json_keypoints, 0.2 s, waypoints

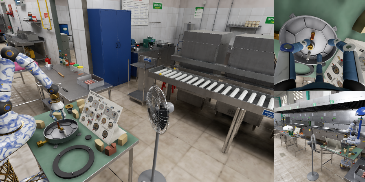R 330 -164 127, 2 -3 -100, 82 -57 3, 56, tips 0 -37 147, 31 18 147, -31 18 146. Base. Camera -374 -1114 880, 83 35 -44, 40 -92 3
{"arm": {"points": [327.7, -160.8, 246.5, 298.5, -142.6, 125.4, 360.8, -185.4, 127.6], "thumb": [0.0, -36.7, 146.7], "index": [30.7, 17.9, 146.9], "middle": [-30.5, 17.6, 146.3]}, "base": [0.0, 0.0, 0.000]}

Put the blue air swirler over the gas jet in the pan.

{"arm": {"points": [363.7, -107.5, 246.4, 328.7, -82.3, 125.3, 402.5, -137.0, 127.5], "thumb": [0.0, -43.8, 146.7], "index": [38.5, 21.6, 146.8], "middle": [-37.9, 21.7, 146.2]}, "base": [-0.1, 0.0, 0.000]}
